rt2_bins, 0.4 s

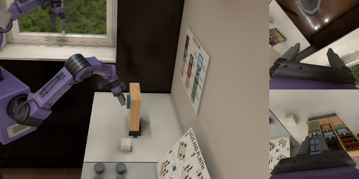R 599 -289 231, 28 -28 -92, 70 71 0, 29. L 526 202 565, 0 0 -100, 0 100 0, 94. Base. Camera -315 -1151 1069, 65 56 -51, 67 -74 5

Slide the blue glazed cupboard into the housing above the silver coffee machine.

0 139 117 128 128 128 128 175 128 128 128 128 128 128 0 128 128 128
